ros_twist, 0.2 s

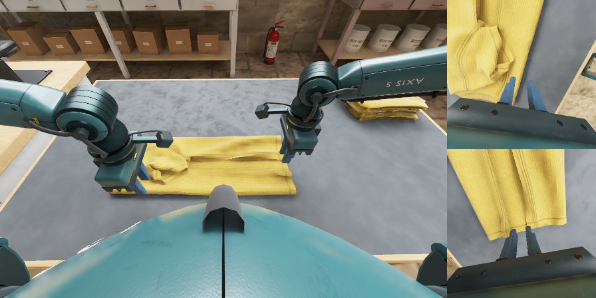R 391 -165 891, 0 0 -100, 100 0 0, 18. L 301 188 902, 0 0 -100, -100 -1 0, 26. Base. Head 0 52. Camera 105 0 1281, 62 0 -79, 0 -100 0

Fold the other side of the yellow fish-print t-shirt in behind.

right_twist: {linear: {x: -0.025, y: 0.000, z: 0.068}, angular: {x: 0.00, y: 0.00, z: 0.00}}
right_gripper: {position: 0.018}
left_twist: {linear: {x: 0.016, y: 0.000, z: 0.076}, angular: {x: 0.00, y: 0.00, z: 0.00}}
left_gripper: {position: 0.026}
cmd_vel: {linear: {x: 0.000, y: 0.000}, angular: {z: 0.00}}
head: {pan: 0.00, tilt: 0.00}
